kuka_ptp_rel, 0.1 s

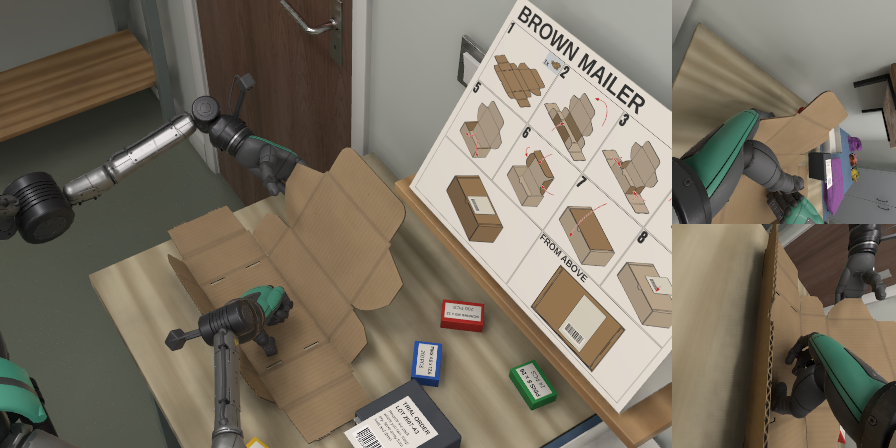R joints 71 45 -82 109 41 -49 5, 530 -57 801, 35 -16 -92, 46 89 2, 18, tips 16 24 106, 17 69 107, 6 44 74, -10 40 66, -21 39 60. L joints 53 13 -7 60 79 -74 46, 661 87 940, -18 -98 -3, -84 13 53, 80, tips 15 0 124, 22 -95 126, 4 -94 125, -12 -95 122, -27 -96 107. Torso joints 211. Base. Camera 153 -888 2083, 34 57 -74, 85 -52 -1

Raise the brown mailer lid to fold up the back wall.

R: GRIP(23.1)
L: PTP_REL {A1 -1.06, A2 0.57, A3 0.35, A4 2.27, A5 1.48, A6 -1.95, A7 -4.49}
L: GRIP(79.4)
